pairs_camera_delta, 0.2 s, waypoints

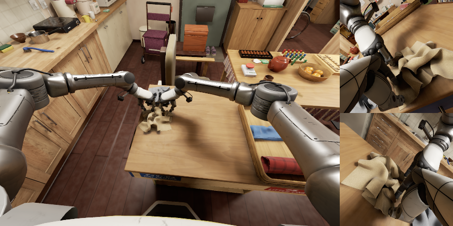R -16 -16 813, -3 63 78, -100 -2 -2, 12, tips 15 31 134, 16 70 135, 7 47 80, -11 43 71. L -127 -24 820, 2 63 78, -100 3 1, 15, tips 15 -28 134, 16 -72 135, 7 -47 80, -11 -43 71. Base. Camera 638, 0 -63 -78

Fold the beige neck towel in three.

R: position x=+0 y=+2 z=+2 rotation rx=-0.1 ry=-0.1 rz=+0.1 grip=-12 thumb thumb_x=+2 thumb_y=+8 thumb_z=+0 index index_x=+1 index_y=-10 index_z=+0 middle middle_x=+0 middle_y=+0 middle_z=-1 ring ring_x=+0 ring_y=+0 ring_z=+0 | L: position x=+0 y=+1 z=+2 rotation rx=+0.0 ry=+0.1 rz=+0.0 grip=-11 thumb thumb_x=+2 thumb_y=-8 thumb_z=+0 index index_x=+1 index_y=+7 index_z=+0 middle middle_x=-1 middle_y=+0 middle_z=+0 ring ring_x=+0 ring_y=+0 ring_z=-1 | base forward=+0 left=+0 turn_left=+0.0
